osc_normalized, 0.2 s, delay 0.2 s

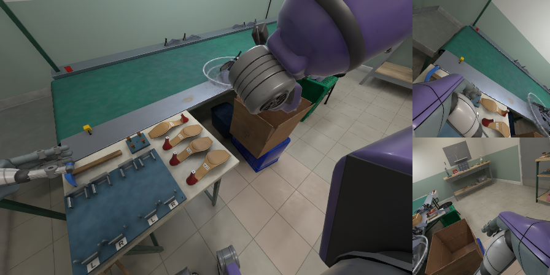R 424 -314 319, 72 -25 -65, -41 -91 -10, 96, tips 15 -12 123, 21 106 124, 4 106 125, -13 107 122. L 426 203 287, 32 -88 -35, -82 -44 35, 96, tips 15 12 123, 21 -106 124, 4 -106 125, -13 -107 122. Base. Head -22 51. Camera 173 -28 548, 59 -23 -78, -37 -93 0

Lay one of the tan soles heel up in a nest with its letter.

[0.007, 0.000, -0.095, 0.001, 0.025, 0.000, -1.00, 0.000, 0.000, 0.000, 0.000, 0.000, 0.000, 0.000, 0.000, 0.000, 0.000, 0.000, 0.000, -0.002, 0.000, -0.092, 0.001, 0.016, 0.000, -1.00, 0.000, 0.000, 0.000, 0.000, 0.000, 0.000, 0.000, 0.000, 0.000, 0.000, 0.000, 0.000, 0.000, 0.000, 0.000, 0.000, 0.000]
